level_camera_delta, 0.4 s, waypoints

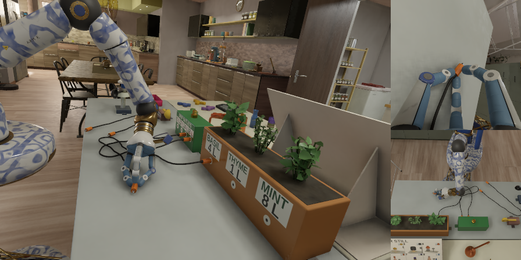R -124 359 549, 6 62 -79, -83 -41 -38, 15, tips 0 -11 146, 19 11 146, -11 8 147. Base. Camera 376, 4 33 94, 99 -11 0

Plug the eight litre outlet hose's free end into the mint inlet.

R500500500500500500490t500508499i509505500m505493496 B500500500
